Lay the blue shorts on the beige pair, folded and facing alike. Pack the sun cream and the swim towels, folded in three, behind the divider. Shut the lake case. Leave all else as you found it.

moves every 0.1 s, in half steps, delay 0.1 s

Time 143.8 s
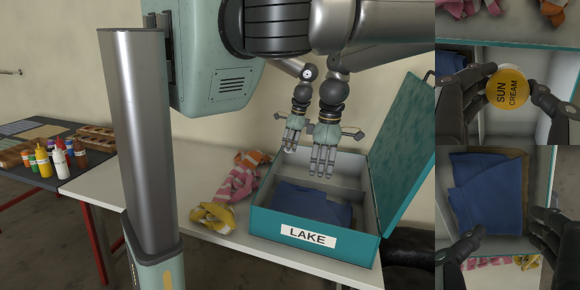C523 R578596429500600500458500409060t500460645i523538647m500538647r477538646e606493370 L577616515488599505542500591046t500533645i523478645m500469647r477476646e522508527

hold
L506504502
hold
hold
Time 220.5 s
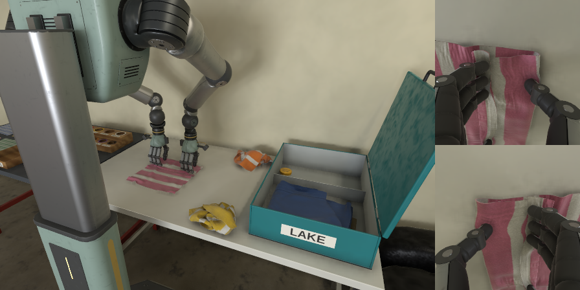C523 R468654541498600497458497409060t500465646i523541648m500543648r477540648e500535495 L424654559499600497543504590058t500537646i523462648m500461648r477461648e368538546

R500504493t500469495i500520496r500518497 L495506492t500530495i500474496m500476496r500477496
R500502493t500478495i500512498m500503499r500505499 L497504495t500523494i500485497m500489497r500493498
R497502492t500486496i500499500m500497500r500498500 L496500493i500501500m500501500r500503501
R496498491t500494498i500493502r500496501 L495498492t500507498i500507502m500506502
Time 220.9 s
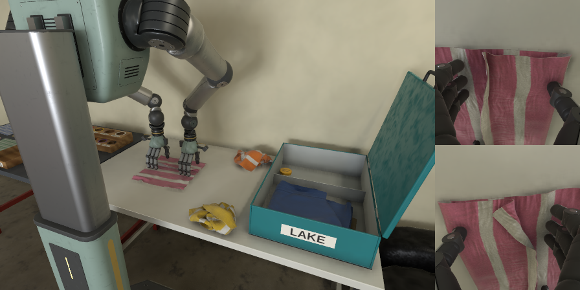C523 R468655540499600497458497409110t500432642i523564645m500559646r477560646e501535495 L424655558499600497543503590112t500567642i523435645m500438645r477438645e367539546

R496496491t500499500i500492502 L496498491t500496501i500508502m500506501r500505501
R497498492t500507502r500498500 L496498491t500490503
R497498492t500512504 L497496492t500491504m500501500r500501500
R497498492t500512504e498496504 L497498492t500488504i500503501m500502501r500503501
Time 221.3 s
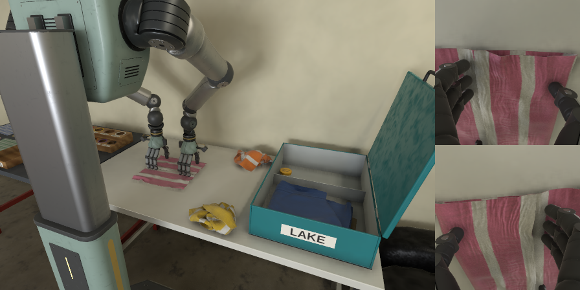C523 R467655538499600497458497409108t500431642i523557647m500557646r477556647e501535495 L423655556499600497543503590103t500565643i523443646m500444646r477444646e366539546

R499498491t500510503 L497498492t500485503i500506501m500505501r500506501
R499500491t500509502 L496500491t500483502i500507501m500507501r500507501
R496500491t500508501 L495500492t500499500i500499500m500499500r500498500
R496500491t500504501m500498500r500499500 L495502492t500501500i500499500m500500499r500500499
